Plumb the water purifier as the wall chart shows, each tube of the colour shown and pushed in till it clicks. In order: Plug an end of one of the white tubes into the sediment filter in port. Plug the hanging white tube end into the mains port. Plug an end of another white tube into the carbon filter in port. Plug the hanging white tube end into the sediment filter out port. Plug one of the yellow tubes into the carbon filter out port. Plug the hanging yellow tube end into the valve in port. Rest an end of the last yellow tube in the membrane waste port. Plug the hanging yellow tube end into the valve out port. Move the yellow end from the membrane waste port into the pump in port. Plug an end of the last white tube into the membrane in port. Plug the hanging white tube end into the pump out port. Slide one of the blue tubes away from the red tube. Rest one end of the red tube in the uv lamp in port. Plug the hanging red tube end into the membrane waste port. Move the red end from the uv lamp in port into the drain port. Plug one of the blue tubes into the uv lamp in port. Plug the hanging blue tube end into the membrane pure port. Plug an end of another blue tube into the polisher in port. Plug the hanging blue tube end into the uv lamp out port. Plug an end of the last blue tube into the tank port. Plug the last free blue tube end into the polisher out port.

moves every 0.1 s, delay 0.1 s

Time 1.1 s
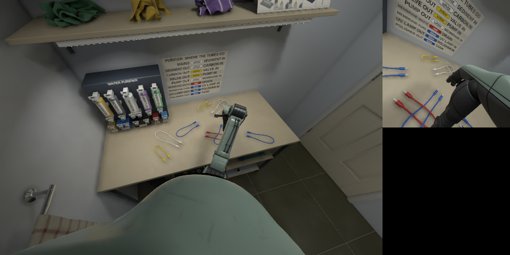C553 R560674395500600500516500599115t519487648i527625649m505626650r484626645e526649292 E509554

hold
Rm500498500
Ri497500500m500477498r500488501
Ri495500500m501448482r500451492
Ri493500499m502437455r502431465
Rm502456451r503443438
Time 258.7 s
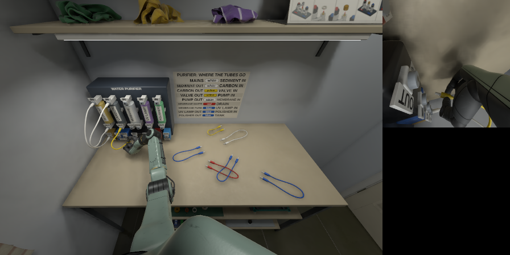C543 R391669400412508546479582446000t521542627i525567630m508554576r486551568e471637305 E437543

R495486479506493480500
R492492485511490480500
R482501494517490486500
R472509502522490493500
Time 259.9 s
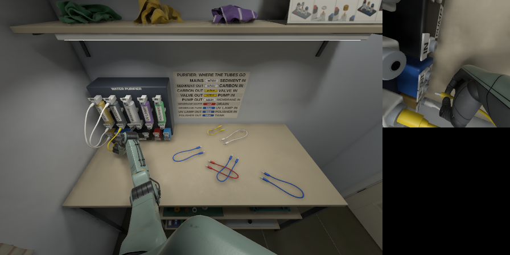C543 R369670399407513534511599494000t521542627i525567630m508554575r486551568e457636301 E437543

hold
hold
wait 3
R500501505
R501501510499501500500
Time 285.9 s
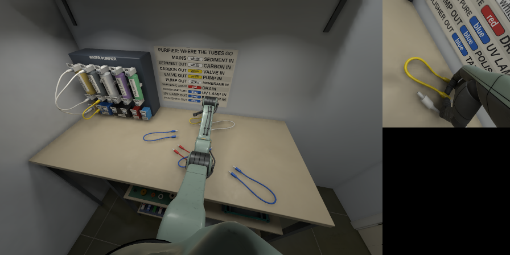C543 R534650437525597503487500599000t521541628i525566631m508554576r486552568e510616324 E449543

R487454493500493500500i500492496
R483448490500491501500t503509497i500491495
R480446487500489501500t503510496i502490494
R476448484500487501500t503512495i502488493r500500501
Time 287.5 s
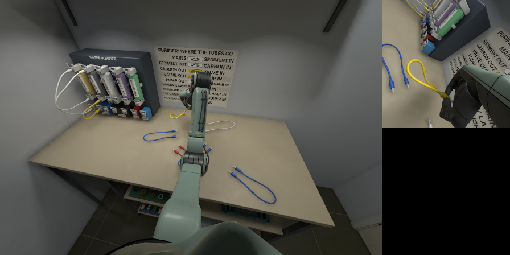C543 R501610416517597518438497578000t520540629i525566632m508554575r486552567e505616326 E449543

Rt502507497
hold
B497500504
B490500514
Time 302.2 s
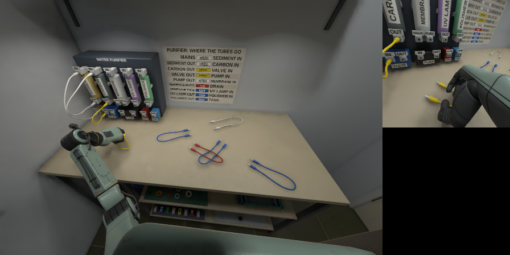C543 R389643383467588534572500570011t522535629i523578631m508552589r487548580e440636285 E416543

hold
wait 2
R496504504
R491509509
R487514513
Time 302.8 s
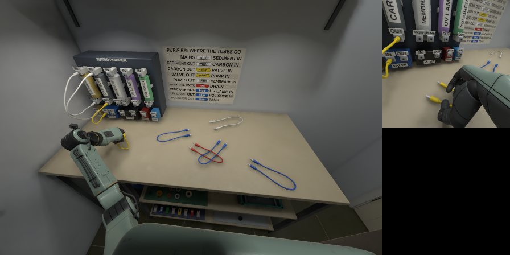C543 R388644384467588534572500570011t522535629i523578631m508552589r487548580e440636285 E416543

R485517514500499500500
R489518510
R494515506
R498510502
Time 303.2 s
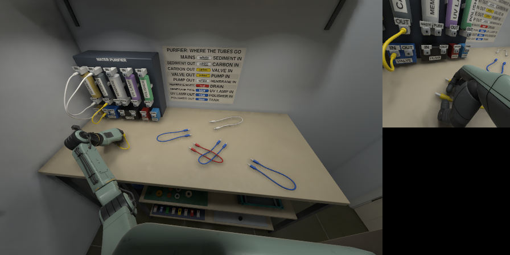C543 R383651389467589533571500570011t522535629i523578631m508552589r487548580e438632287 E416543

R500506500
R500504500
hold
hold
Rt500503500i501496500
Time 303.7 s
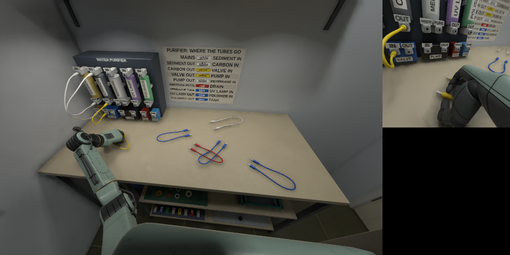C543 R382653390467588534571500570011t522535628i523577631m508552589r487548580e438633287 E416543

Rt500504500i501495500
Ri501495500
Ri500495500
Rt499502500i500495500
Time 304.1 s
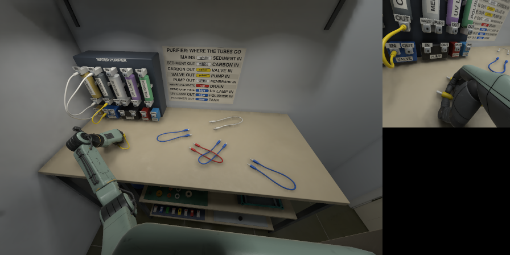C543 R382653390467588533571500570005t523538628i524572631m508552589r487548580e438633287 E416543

Ri500495500
Rt499498500i500499500
Rt500503499i501496498m500500499r500500499
Rt501508496i502492495m500500496r500500496
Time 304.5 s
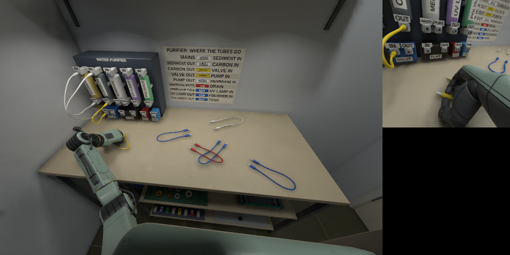C543 R382653390467588534571500570003t523538628i524569631m508552589r487548579e438633287 E416543

Rt501512495i502489494
Rm500500496r500500496
Rt501512496i502489495m500500496r500500497
Rm500500496r500500497
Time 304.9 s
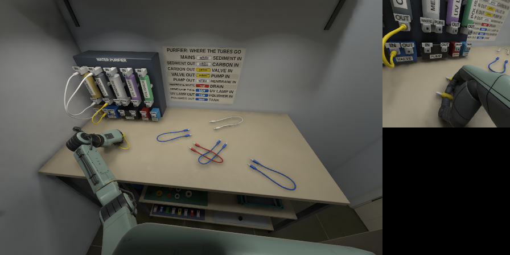C543 R382653390467588533571500570001t523540627i525567629m508553584r487549575e438633287 E416543

Rm500500496r500501497
R501502500t501512495m500500496r500501497
hold
Ri501489494m500501497r500501497
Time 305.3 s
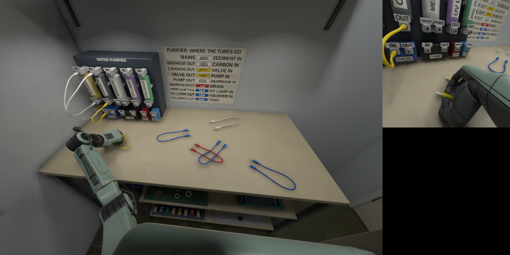C543 R382653390467588533571500570000t523541628i526567630m508553579r487549571e438633287 E416543

hold
hold
R500499500t501515493i503486492r500501499
R501493500t503524487i505479486r500501500
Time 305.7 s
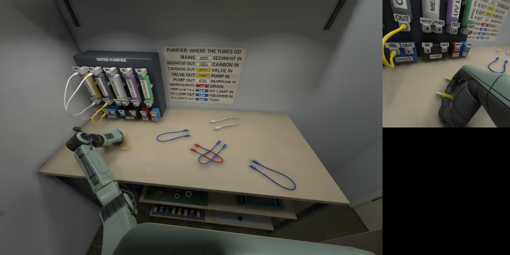C543 R382653390467588533571500570001t523541628i525567630m508554577r487550568e438633287 E416543

R503481501500502501500t503525486i505478485r500501500
R506469503500504503500t503520489i504481488m500501498r500501499
R512457506500507507500t502516492i503484491m500501497r500501497
R517451509500510509500t502512495i502488494
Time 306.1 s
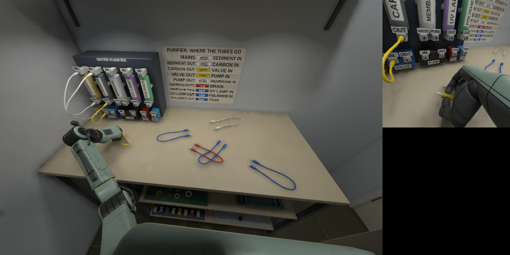C543 R384643391465587535574503567000t522542627i525567630m508554575r487552567e437631289 E416543

R521448511501512511500t502513494i502487493r500500499
R525449511501514512500t503516492i503484491m500500501r500500501
R529453512500515513500
R534458515500517515500
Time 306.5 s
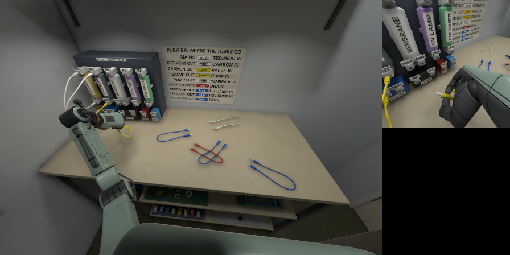C543 R394620396458579544584516552000t522541628i525567630m508555574r487552566e437624296 E416543

R540469517501519517500t503519490i504482489
R544480518501521519500t504521488i505480486
R545489519500521519500t504524486i505478484
R542495518500520518500t505526484i506476482m500499501
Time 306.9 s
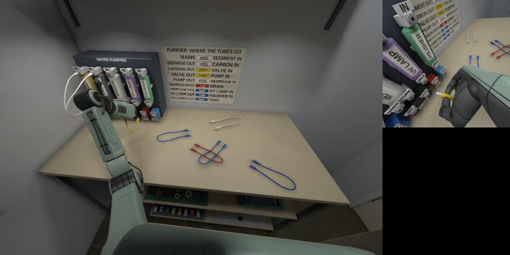C543 R414607405453565560587543522000t522542628i525567630m508555575r486552567e446618306 E416543

R532500513500515513500
R520501508500510508500
R509501504t504524486i505477484
Rt503521488i504480487m500501499r500500499
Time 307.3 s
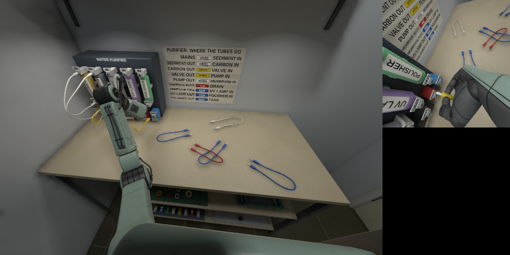C543 R424607409454558568583556508000t523542628i525567630m508554576r486552567e451619309 E416543

Rt503517491i503484490m500501497r500501498
R499500499500500500500t503513494i502487493
Rt503511495i502488494m500500499r499500500
Rm500500501r500500501
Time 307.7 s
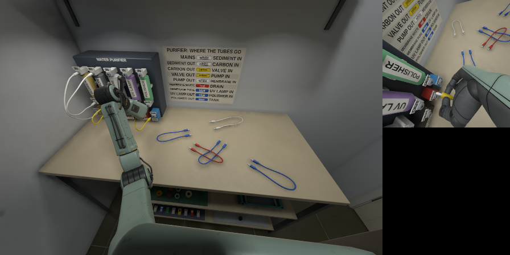C543 R424607410455558568583556508001t523541628i525567631m508555573r486552565e451619309 E416543

R500499500
hold
Ri498488492m500500502r500499501
hold
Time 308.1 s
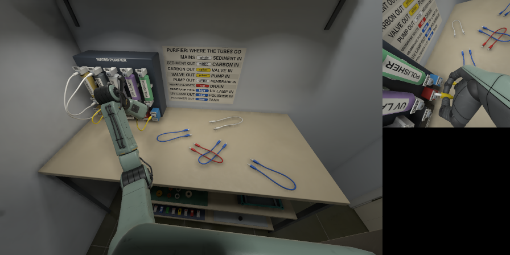C543 R424607410455558568583555508000t523541628i529567631m508555574r487553566e451618309 E416543

B501500500
Rt503512494i502489493 B508500500
B520500501
B532500501
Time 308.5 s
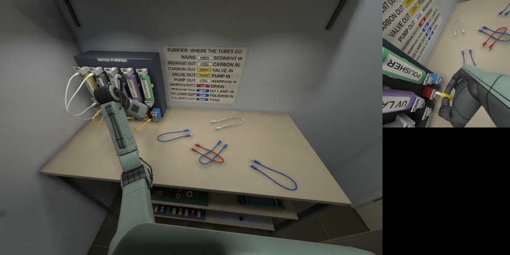C543 R424607410454558568583556508001t524541628i526567630m508555576r486552567e451618309 E416543

B542500501
B549500501
B552500501
B552500502
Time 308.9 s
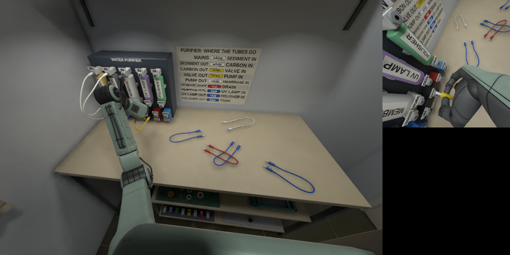C543 R424607410454558568583556508001t524541628i527567630m508555576r486552567e454618309 E416543

B549500503
B542500503
B532500502
B519500501
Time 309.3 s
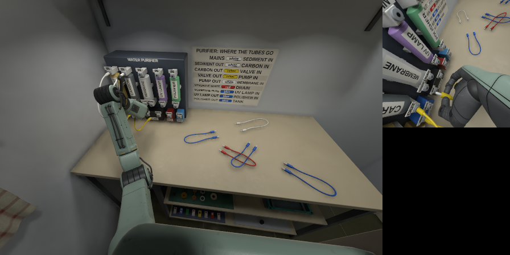C543 R425607410455558568583555508001t524541628i527567630m508555576r486552567e454618309 E416543

B507500501
hold
hold
hold
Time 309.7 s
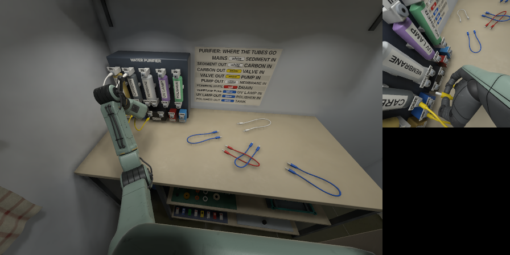C543 R424607410455558568583556508001t524541628i527567630m508555576r486552567e450618309 E416543

hold
hold
hold
R500500500
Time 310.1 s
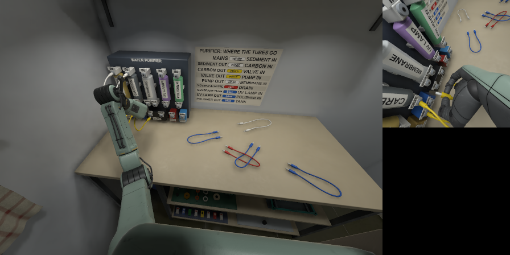C543 R424607410455558568583555508001t524541628i527567630m508555576r486552567e451618309 E416543

R501504504497501500500
R502508508493502500500
R504513513488502500500
R506517515484503500500t503514493i500487492
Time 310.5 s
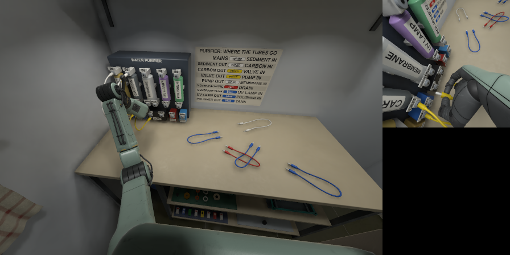C543 R425610412456563564583556503001t524541628i527567630m508555576r486552567e451616311 E416543

R508517516484504500500t504514493
R507515515485503500500t504517492i502485491
R506511512489502500500t503521489i504482489
R504505508494501500500t503523487i505480487
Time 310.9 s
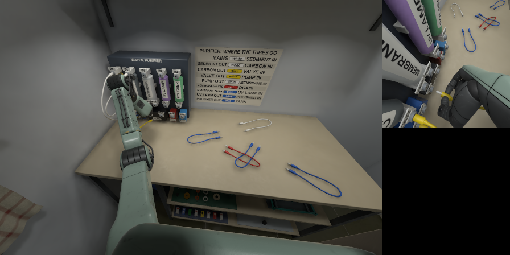C543 R428618418459576550583554485001t525541628i525567630m508555576r486552567e453601320 E416543

R502501504t503526485i505477485
Rt503525485
Rt503521489i505481488m500500498r500501499
R501500500t502517491i503484490m500501497r500501498
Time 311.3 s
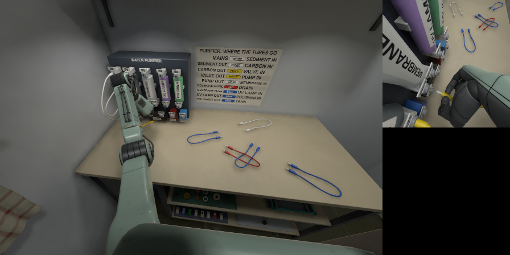C543 R429619420459578547582554483000t525542628i525567630m508555576r486552567e454596322 E416543

Rt502513494i503488493
Rt501511494i502489494m500499500
Ri501488493r500500501
hold
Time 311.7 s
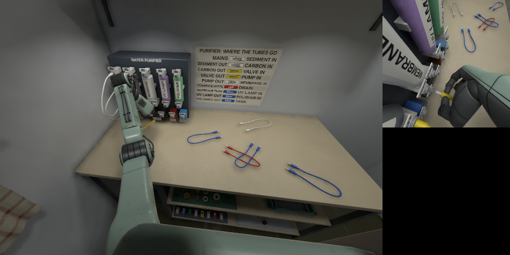C543 R429619420459578547583554483001t525541628i526567631m508555573r486552565e454596322 E416543

Rt502512494i501488493m500500502
hold
hold
hold
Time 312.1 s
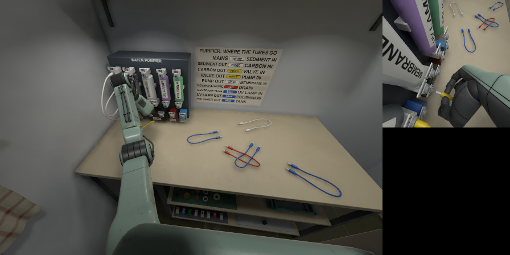C543 R429619420459578547583554483000t525541628i526567631m508554575r486552566e454596322 E416543

hold
hold
R500498505499499499500
R501497511498497499500t502510496i501490495r500499501
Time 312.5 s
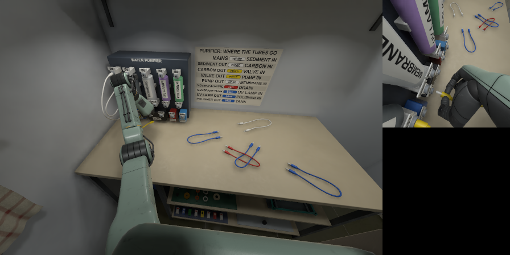C543 R429619420459578547583554483000t525541628i526567631m508554576r486552566e454596322 E416543

R502497512
R502498510500499499500t501511495i501489494
R501499507500499499500t501510495i502490494
R500500504t501507497i501493496
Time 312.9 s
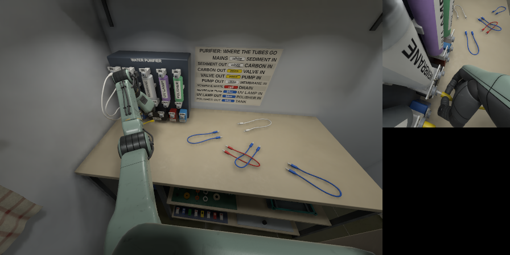C543 R429618425459579545584552485001t525541628i524567631m508554576r486551567e454588325 E416543

R500499502t501506497
Ri501494497
hold
hold
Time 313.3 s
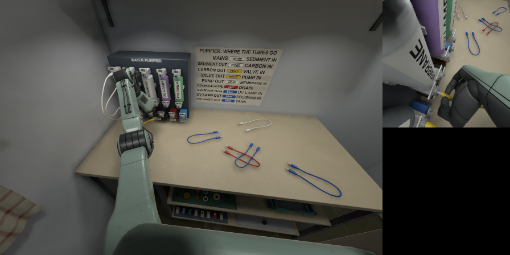C543 R429618426459579544584552485001t525540628i524568631m508554576r486551567e454586325 E416543

Rt500506498
hold
hold
hold
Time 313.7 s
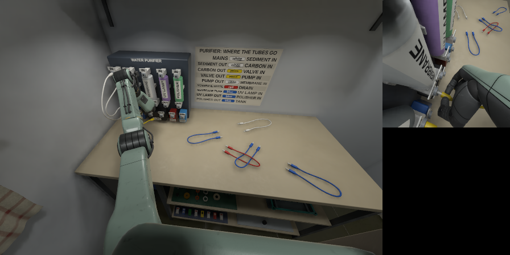C543 R430618426459579544584552485002t525540628i524568631m508554576r486551567e454586325 E416543

hold
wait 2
R502498499501499500500
R503497499503498499500
R503498500503498499500
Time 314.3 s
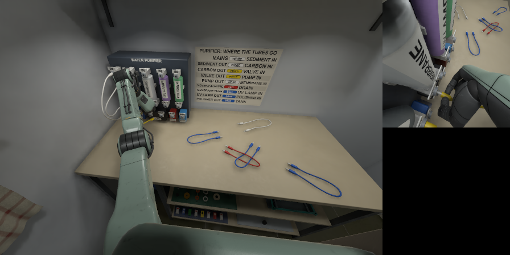C543 R430618426458579545584552486002t525540628i524568631m508554576r486551567e455589325 E416543

R502498501502498499500
R502499503
R501499504t501507497i501493496
R501499504
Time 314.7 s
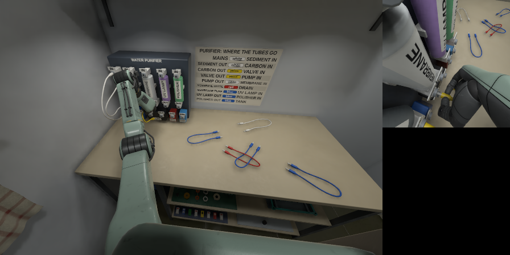C543 R431617427458578546585551490002t524540628i524568631m508554576r486551567e455590325 E416543

R501499505t501508496i501492495
Rt502510496i502490495
Rt502511495i502489494
Rt503512495i503488493
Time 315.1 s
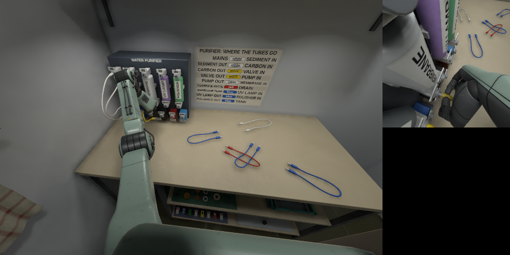C543 R431617428458578546585551490001t523541628i525567630m508554576r486551567e455588325 E416543

Rt503513494i503487492
Ri502486492
Rt500515493i500484491
hold
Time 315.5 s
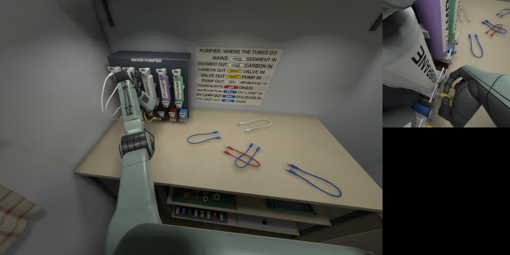C543 R431618428458579546585551489000t524541628i531568632m508554576r486551567e455588325 E416543

hold
hold
Rt502511495i503488493
Rt502512495i503487493
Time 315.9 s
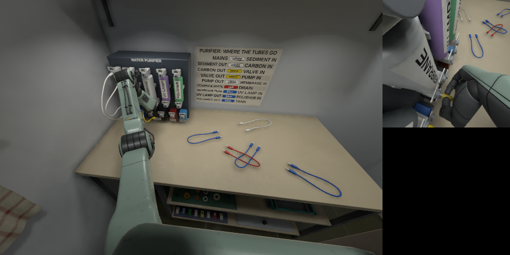C543 R431617428458578546585551490000t522542628i524567631m508554576r486551567e455588325 E416543

Rt502513494
Rt502514493i500485491
Rt502515492i499484489
hold
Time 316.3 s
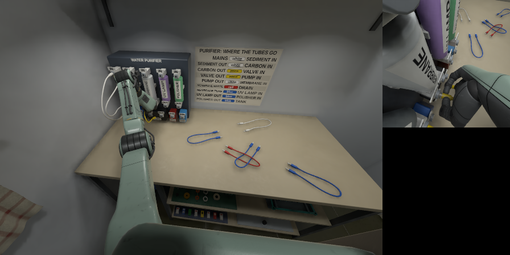C543 R431617428458578546585551489000t522542628i528567632m508554576r486551567e455588325 E416543

hold
Rt503511495i501487493
Rt502507497i500491495m500500499r500501499
Rt502506497i501492495
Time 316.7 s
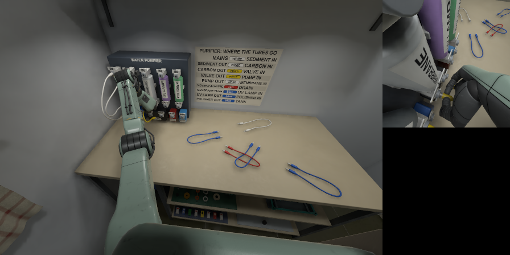C543 R431617428458578546585551490000t522542628i525567631m508554576r486551567e455588325 E416543

Ri502492496
Rm500500501r500500501
hold
hold
